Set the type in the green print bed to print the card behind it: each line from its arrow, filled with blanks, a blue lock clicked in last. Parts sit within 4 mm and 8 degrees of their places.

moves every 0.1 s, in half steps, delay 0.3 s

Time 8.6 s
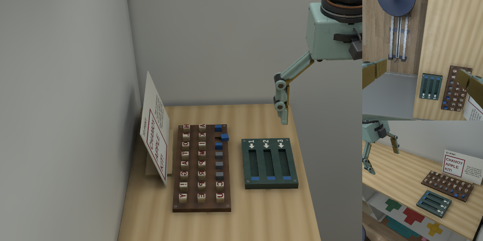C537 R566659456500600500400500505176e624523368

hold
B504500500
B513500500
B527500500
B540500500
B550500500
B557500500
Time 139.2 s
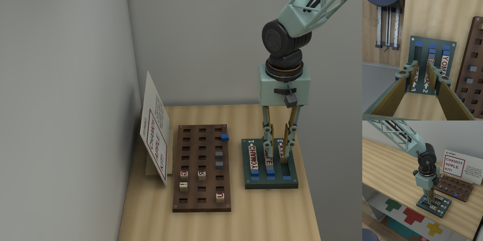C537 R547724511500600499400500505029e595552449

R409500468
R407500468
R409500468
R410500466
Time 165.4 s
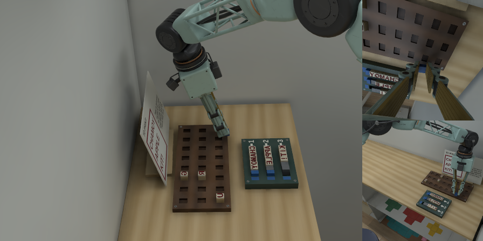C537 R515727543530595503491500600019e563596465

R528496511498504541500
R528498513498502541500
R530496512498502541500
R530498512496504540500
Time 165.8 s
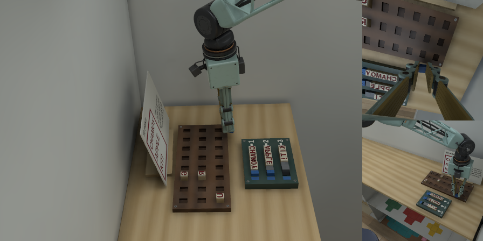C537 R520725545504600502494498600019e578580466

R530500512496504538500
R528500513498502539500
R528502513498502539500
R528502513498502539500
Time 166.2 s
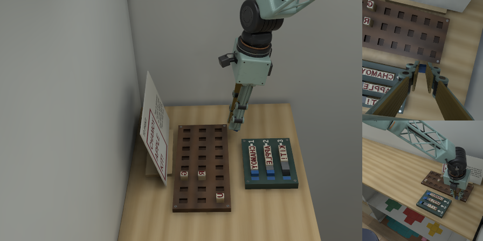C537 R527725548474597501497498600019e597568469

R526502513496502538500
R526502511497502536500
R526504513498502539500
R526504513498502539500
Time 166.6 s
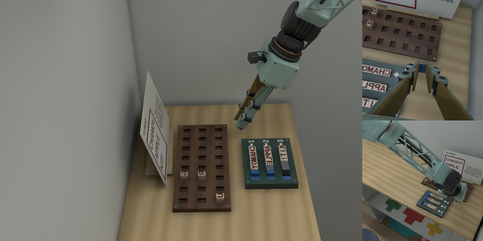C537 R532725550453588502498497600019e607567474

R527510515498502541500
R526516513498502541500
R526522513500504541500
R524524512500504541500
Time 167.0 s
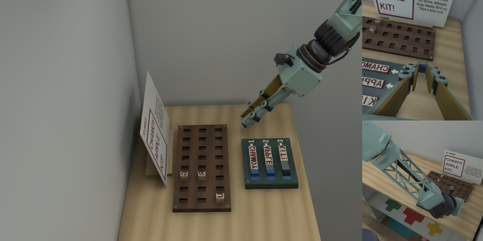C537 R538726552430571502501499600019e621572484

R526526513498502541500
R526526513498502541500
R520522509499502535500
R511520507500502523500
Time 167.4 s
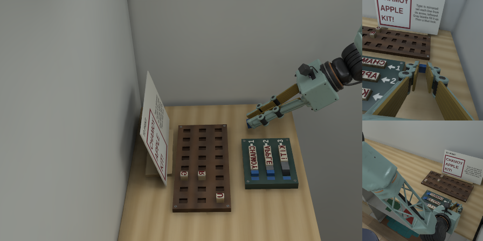C537 R543730554415553504504499600019e628581493

R505512503501502513500
R502506501
R501502498500500500500
hold
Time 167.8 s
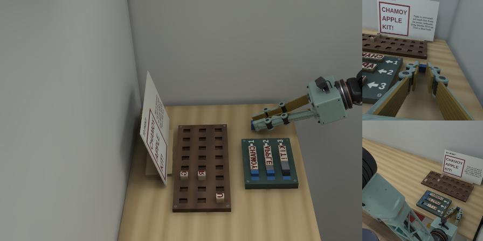C537 R546735556406534505505500600019e636598505

hold
R500502500
R500506500
R500506500
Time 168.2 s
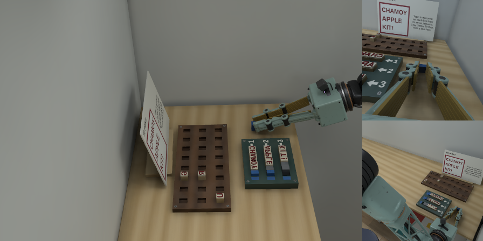C537 R546735556406534505505500600019e636599505

R500506500
R500504500
R500504500
hold
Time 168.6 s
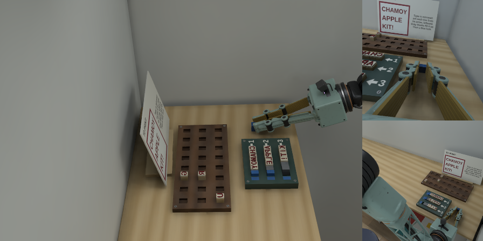C537 R546736556406534504505500600019e635599506

hold
R500502500500500500511
hold
hold
hold
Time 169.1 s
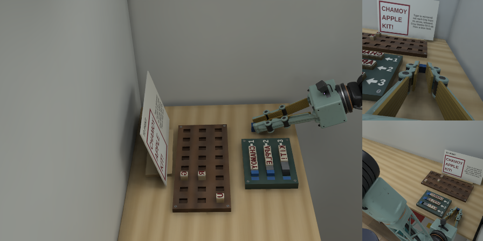C537 R546737556406534505505500600019e635600506

hold
hold
R498498499499500498500
R498494499500500494500
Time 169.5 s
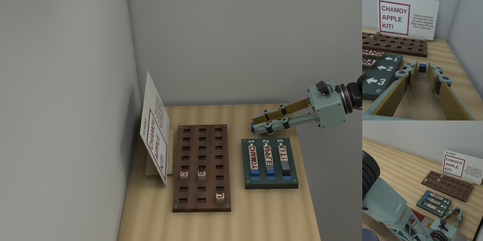C537 R546737556406534505505500600030e635600506

R498488499499500487500
R496488499498500475500
R494488500499500465500
R492490500498500458500
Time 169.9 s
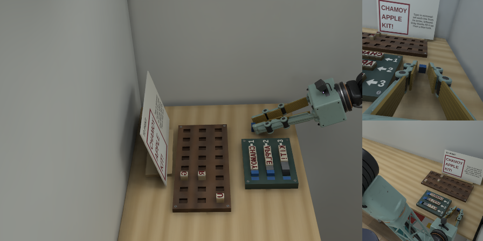C537 R546736556408538504505501600030e635597504

R491492502499500456500
R491494502499500456500
R489492501499500456500
R489494501499500456500
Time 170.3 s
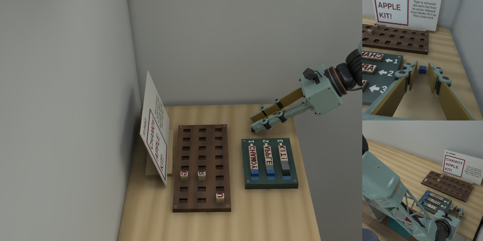C537 R545734556420560503505501600030e629583494

R490494499498500458500
R489496501500500461500
R491496502500500461500
R489496501499500463500
